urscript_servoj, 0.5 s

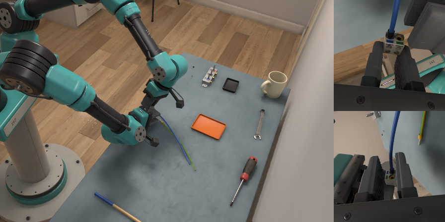R joints 3 53 94 94 44 -60, 684 -52 72, 48 82 -31, -16 -27 -95, 19. L joints -19 60 72 3 73 -9, 649 -3 79, -41 -22 -88, -43 -81 40, 19. Camera 859 -869 983, -11 68 -72, 97 23 7
servoj([0.0498, 0.9165, 1.6429, 1.6452, 0.7597, -1.0456]) # right
rq_move(204) # right
servoj([-0.3376, 1.0477, 1.2644, 0.0502, 1.2669, -0.1553]) # left
rq_move(203) # left

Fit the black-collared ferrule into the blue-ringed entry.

servoj([0.1189, 0.7872, 1.6845, 1.3867, 0.7004, -0.8440]) # right
rq_move(177) # right
rq_move(254) # left
